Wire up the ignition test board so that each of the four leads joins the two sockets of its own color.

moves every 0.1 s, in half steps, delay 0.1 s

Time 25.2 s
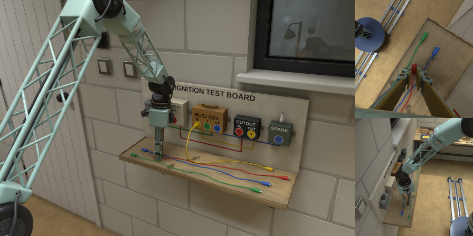C523 R470669543490600498510503599013e439498474

hold
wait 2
R503476501
R504450500500506500500
R507436502500524500500
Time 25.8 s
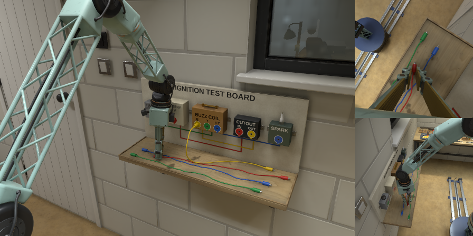C523 R470665543490600499512502599013e438496472

R510446505500546500500
R512458504498556501500
R510464505500560500500
R508466505502560499500
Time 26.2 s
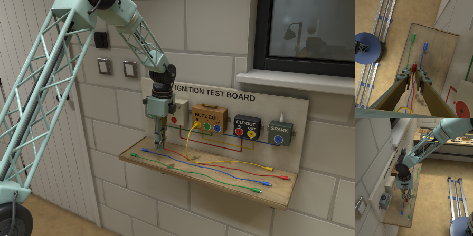C523 R472655544491600502547502588013e436491466

R508468505502560499500
R510468505500560500500
R510468505500560500500
R510468505500560500500
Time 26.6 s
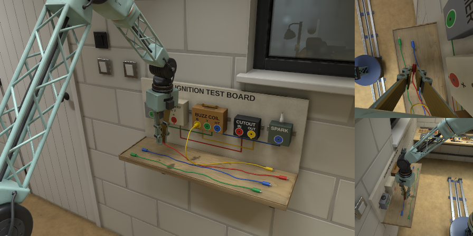C523 R474648545493600506580502560013e435487462

R510468503500560500500
R510468503499560498500
R510466503499560498500
R510468505499560498500
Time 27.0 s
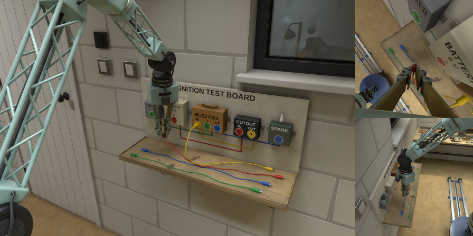C523 R476641545497600509598501520013e432484458

R510468505499560498500
R508468505500562500500
R508466505499560498500
R511468506499558498500
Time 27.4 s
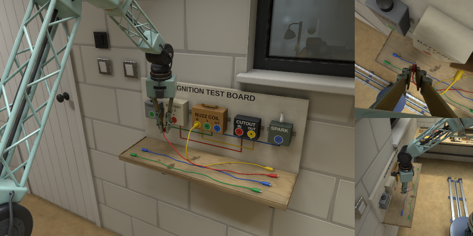C523 R478634546501600509597501476013e429482455

R512472510499552498500
R517482521500536500500
R521492533500518500500
R516500526
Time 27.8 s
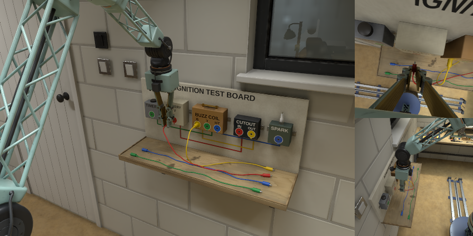C523 R482630550504600508587500451013e430483457

hold
hold
hold
hold
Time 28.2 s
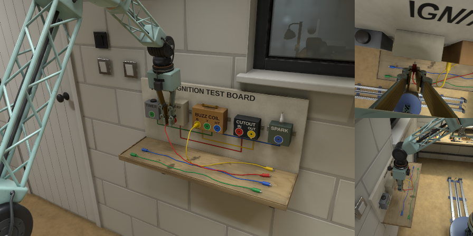C523 R483630551504600508587500450013e430483457

hold
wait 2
R503498507500502500500
R505498513500504500500
R506498515
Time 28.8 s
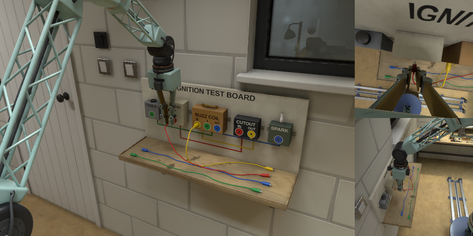C523 R483630553504600508586500449013e430484458

R507500512
R506500510502500499500
R506502510
R506500510
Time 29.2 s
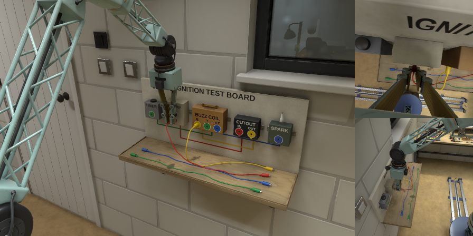C523 R484630555504600508586500449013e431485460

R507500512503500497500
R508500514
R508500516
hold
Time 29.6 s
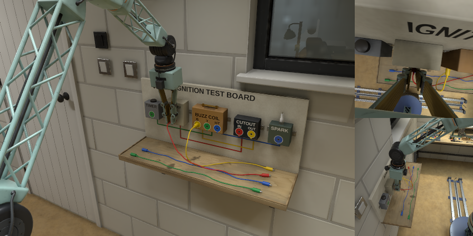C523 R485630556505600508586500449013e431486461

hold
hold
R501500504502500499500
R499500498500500500500
R499500496
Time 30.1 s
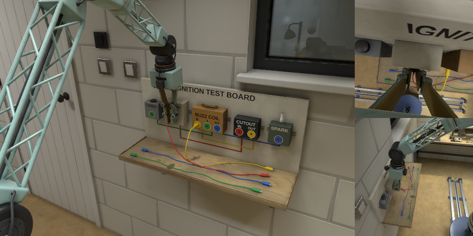C523 R485630556505600508586500449013e431486461

hold
hold
R500500500500500500500
hold
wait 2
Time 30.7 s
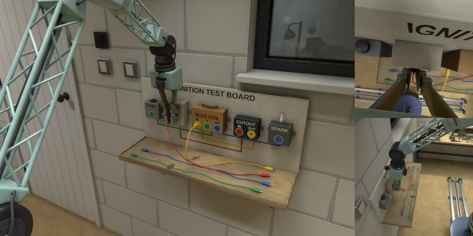C523 R485630556505600508586500449013e431485460

R500500500500500500510
hold
hold
hold
R499492496
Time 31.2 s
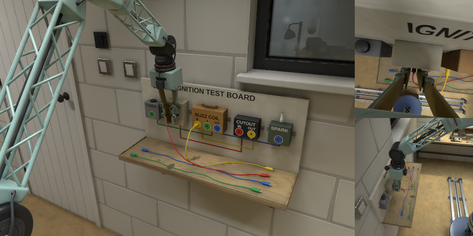C523 R485630556505600508586500449023e431485460

R491472488498500501500
R481460484498490501500
R465468492500472500500
R453492501500454500500
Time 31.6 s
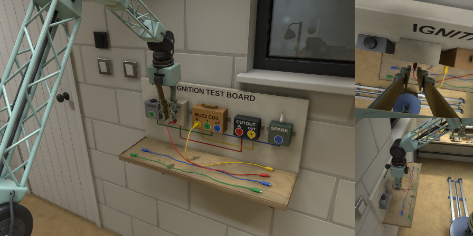C523 R481624554504600509590500457024e428482456

R452514508498446501500
R458526508498444501500
R464534507499444503500
R466540507501444502500
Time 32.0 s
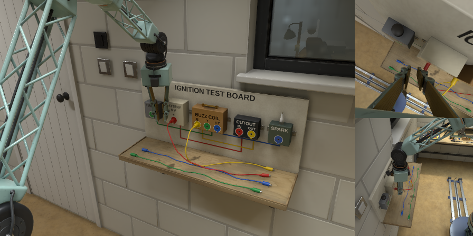C523 R472628556501600509600499496023e426482458

R469546508501444502500
R468546506501444502500
R471546507501444502500
R470546505500444500500
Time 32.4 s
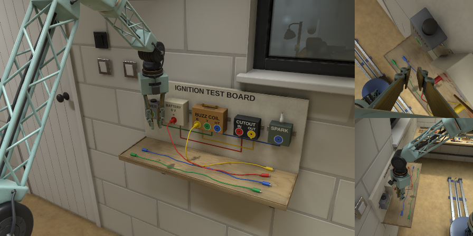C523 R466638557497600508593500536024e426485463

R470548505500444500500
R468546506500444500500
R471546507501444502500
R471550507501446502500
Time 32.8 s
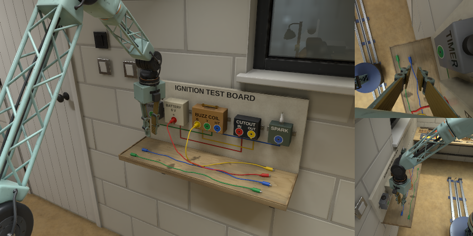C523 R459648559494600506571500570024e426490469

R474558506500452500500
R479562506500464500500
R487558505501482502500
R494542502
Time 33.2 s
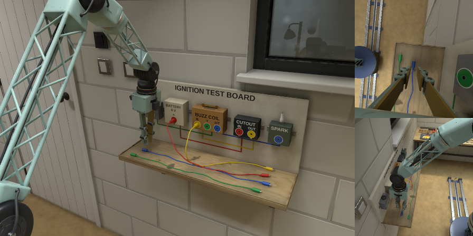C523 R455660560492600504550501586024e427496477

R497520499502500499500
hold
hold
hold
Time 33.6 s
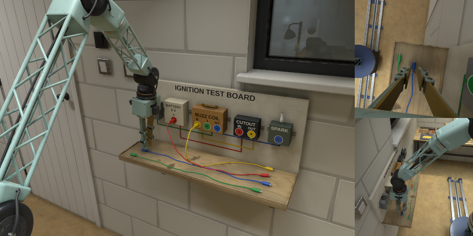C523 R455662560493600504550500587024e427496478

R497514503501498502500
R494528502
R496534501
R496528501500498500500
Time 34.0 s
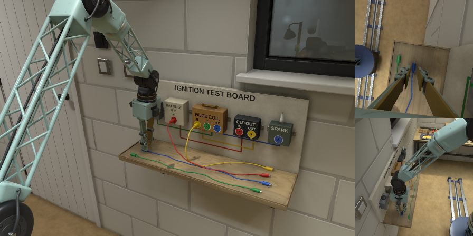C523 R454667560492600504549500587023e428499480

R498516501
R499510503
R500502500
R501504502500500500477
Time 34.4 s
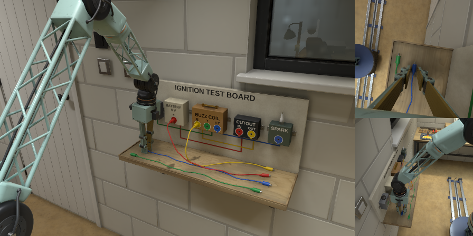C523 R453669560492600504549500587023e429500481

hold
hold
hold
hold
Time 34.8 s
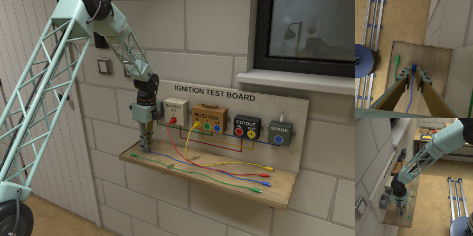C523 R454669560492600504549500587013e429500481

hold
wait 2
R503478497500502500500
R507454491500506500500
R517434472500522500500
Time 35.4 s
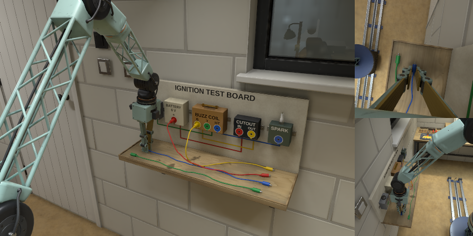C523 R454665560492600505550500586013e428497479

R527436453498540501500
R533438440498552501500
R536440437498556501500
R540444436498556501500
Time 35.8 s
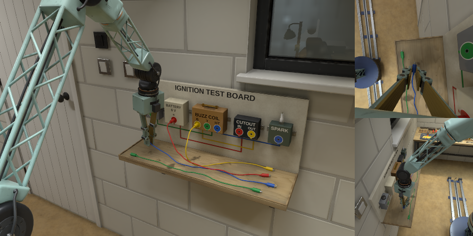C523 R460652549494599508576499565013e428487464

R546446435496556501500
R555448438496556500500
R569450439496556500500
R584452440497556499500
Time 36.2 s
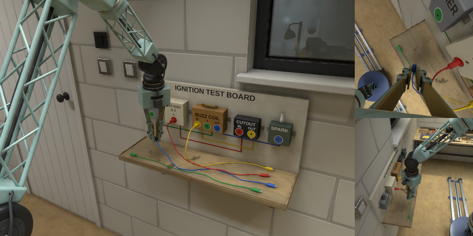C523 R471641535497599510596500529013e429479451

R594454443497556499500
R601456446497554499500
R605460449496552500500
R608466452497552499500
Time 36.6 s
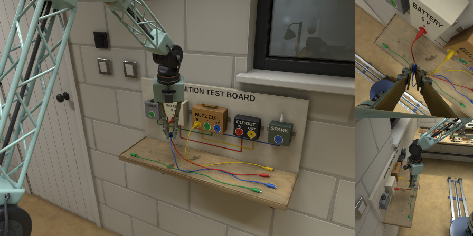C523 R491632523499599510600502490013e434476441

R611470460497550497500
R617484475497544497500
R620500495497538497500
R615516516497530497500
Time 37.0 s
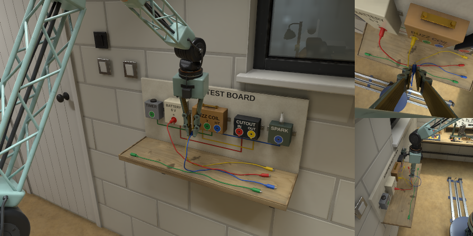C523 R514628517501600509591502459013e444479439

R599518530498522494500
R568516538500512494500
R540508538
R516502526
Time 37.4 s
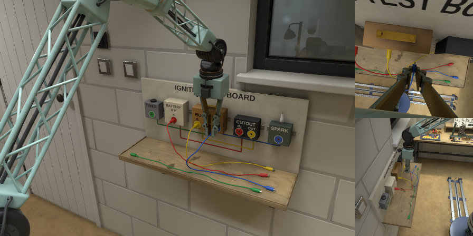C523 R530630523503600507586501450013e454487446

hold
hold
hold
hold
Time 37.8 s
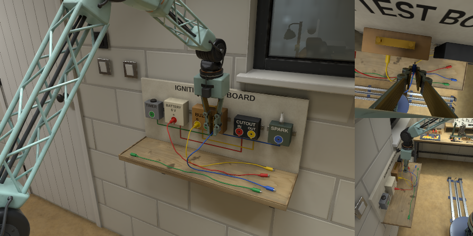C523 R530630525505600508587500450013e454487446

hold
R504500509
R506498515
R508500516
R506500510
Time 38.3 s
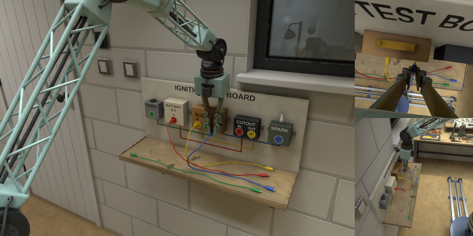C523 R531630527504600507587500450013e455488448

R506500510502500499500
R506500510
R507500512504502499500
R508500514
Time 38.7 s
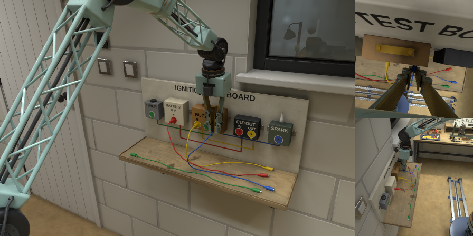C523 R532630528504600507587500450013e456489449

R508500516
R511500517
hold
hold
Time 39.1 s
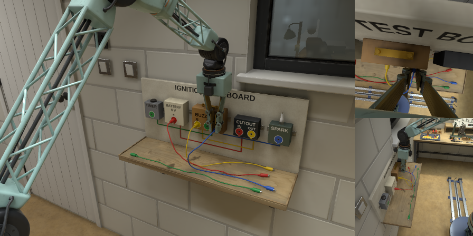C523 R533630530504600508586501450013e456490449

hold
R503500503501500497500
R499500498500500500500
R499500496
hold
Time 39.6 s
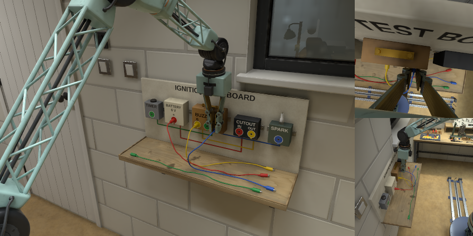C523 R533630530504600508586500450013e456490449

hold
R500500500
R500500500500500500500
hold
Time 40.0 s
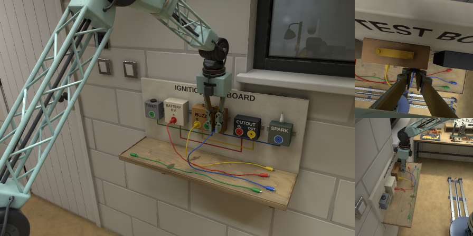C523 R533630530504600508586501450013e456490449

hold
R500500500500500500510
hold
hold
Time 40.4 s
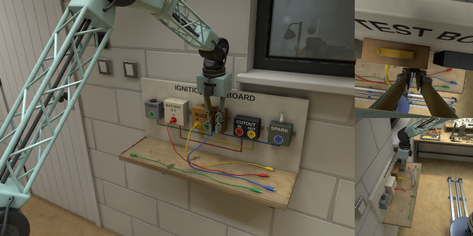C523 R533630530504600508586501450016e456490449

hold
R498492494
R494472485498502501500
R499460470498510501500
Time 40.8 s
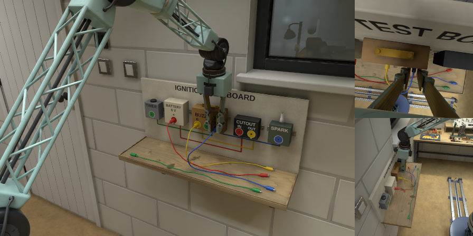C523 R532629529504600508586501449023e455489448

R517468450500528500500
R539486434500546500500
R549496428498554501500
R552504429498556501500
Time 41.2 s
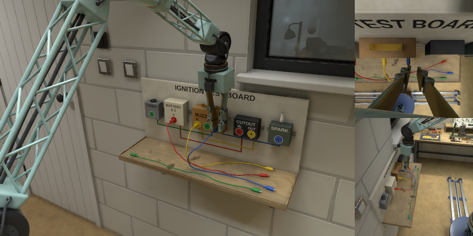C523 R536624520506600507576501434023e454485442

R550512429498556501500
R548518430498558501500
R545528438497558499500
R542540443497556499500
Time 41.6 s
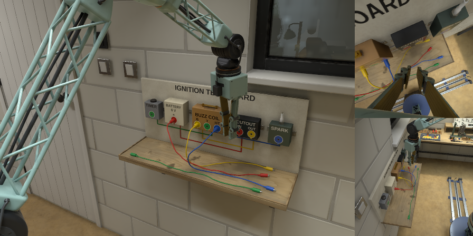C523 R547626503507600505538502408023e460485435

R539550446497556499500
R536558450497556499500
R533562453497556499500
R533566453499558496500
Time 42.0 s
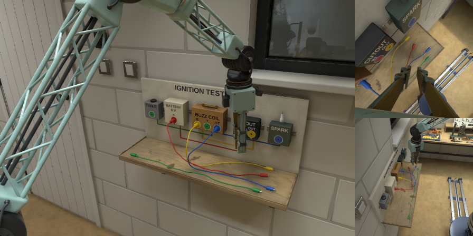C523 R555637492507600501498501400023e468490435

R535568452499558496500
R532568456499554498500
R532574460497546499500
R523576470497534499500
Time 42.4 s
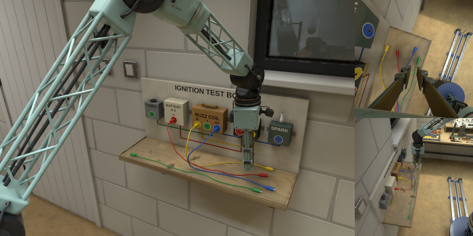C523 R562651482507600497459501409023e477496435

R513564482499518498500
R504544494
R500518500
hold
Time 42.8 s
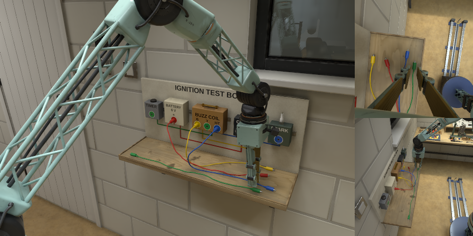C523 R564663479507600496448500414023e482501436

hold
hold
R501514497500498500500
R502526495497496499500
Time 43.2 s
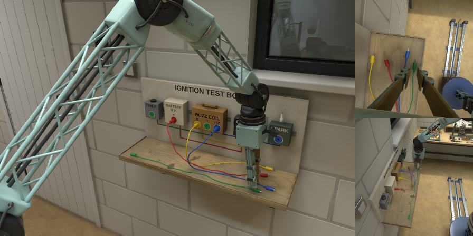C523 R564663479507600496449500414023e482501437

R505532496
R502526499
R502516499
R500510500
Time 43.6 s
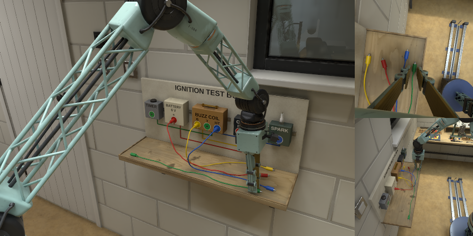C523 R565669479508600495450499413023e485504438

hold
R500502500500500500477
hold
hold
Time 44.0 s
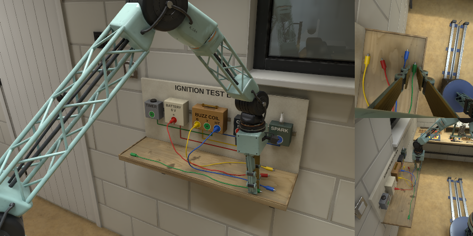C523 R565669479508600495450500413020e485504438

hold
hold
hold
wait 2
R496478501
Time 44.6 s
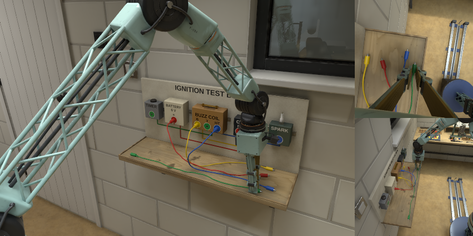C523 R565669479508600495450500413013e485504438

R493452503500496500500
R476420511500482500500
R462408519501466502500
R450400526501454502500
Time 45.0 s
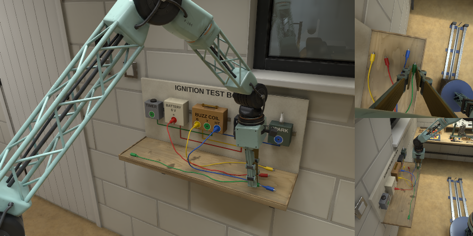C523 R562658480509600496458500409013e476496435

R444400528499448503500
R440402534499444503500
R438408534499442503500
R435420542499442503500
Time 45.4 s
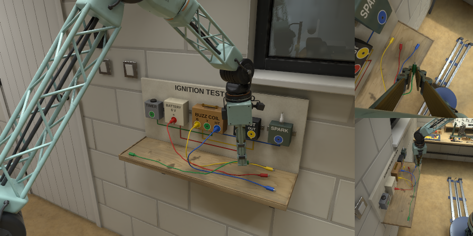C523 R550637487510599500495500400013e460484431

R431436550500444504500
R427454560500444504500
R423470568501442504500
R419488578501442502500
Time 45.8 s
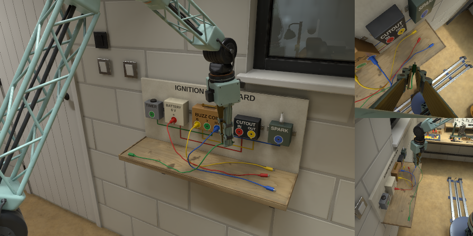C523 R535625497509600503535499406013e449478432

R416498583501442502500
R422506586501444502500
R433512583501444504500
R465526582504448505500
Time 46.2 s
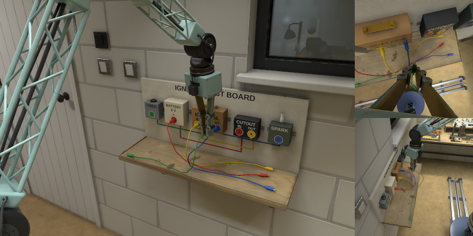C523 R519624514508600505570498428013e443478439

R497536576504454505500
R517530562503470503500
R522514545
R516502524
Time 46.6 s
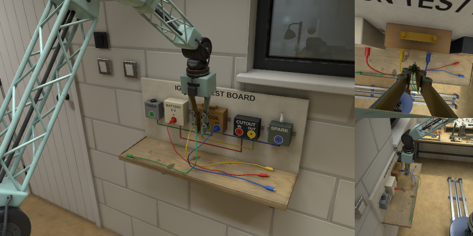C523 R518630529504600507587500450013e448485448

R508502510
R501502502502500499500
hold
R503502501
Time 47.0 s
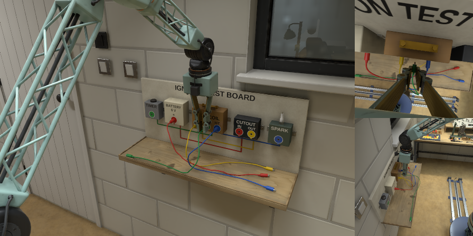C523 R520630531504600508587500450013e448485448

R505500507
R508500514
R506502517
R507502512
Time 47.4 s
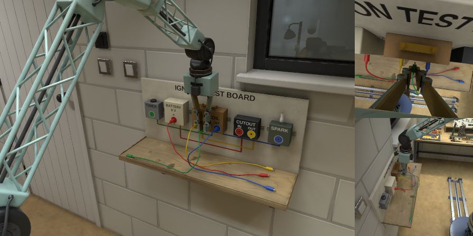C523 R521630533504600508587500450013e449487450

R506500510501500497500
R506498510503500497500
R507498512
R508498514504500499500
